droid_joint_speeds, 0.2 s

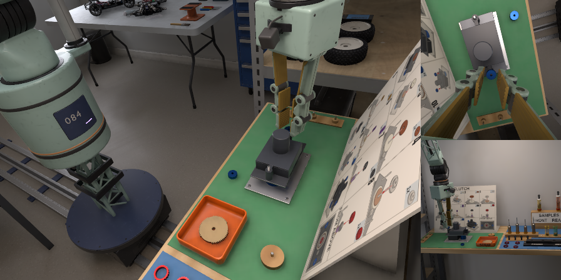R joints -7 45 95 -3 41 -57, 855 90 105, 0 -3 -100, -92 40 -1, 29. Torso joints 167. Camera 998 -371 475, -48 60 -65, 84 51 -15

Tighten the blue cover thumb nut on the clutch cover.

[0.00, 0.01, 0.00, -0.01, -0.01, -1.46, 0.84, 0.000]
